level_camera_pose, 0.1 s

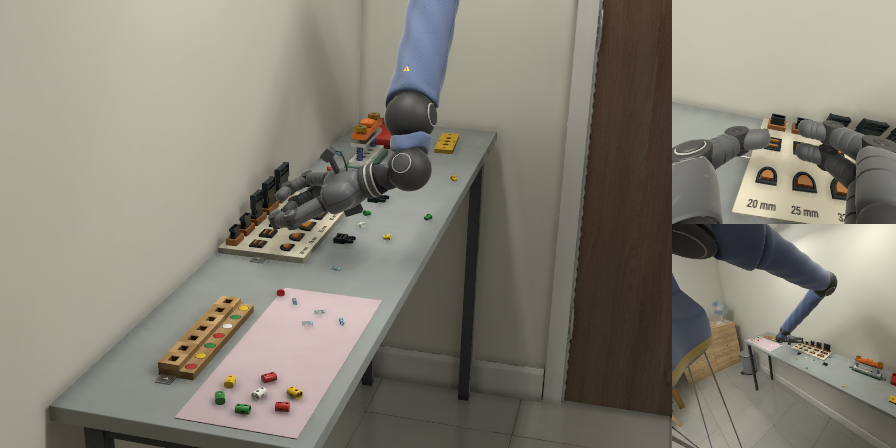R -102 645 1792, -88 39 26, 23 -13 97, 30, tips 0 -27 159, 15 25 160, -15 25 160. Base. Camera 722, 0 35 94, 100 -1 0
R475661698412539526523487597030t500500500i500500500m500500500 B500500500

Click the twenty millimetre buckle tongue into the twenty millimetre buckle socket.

R480661700420555523522490597030 B500500501
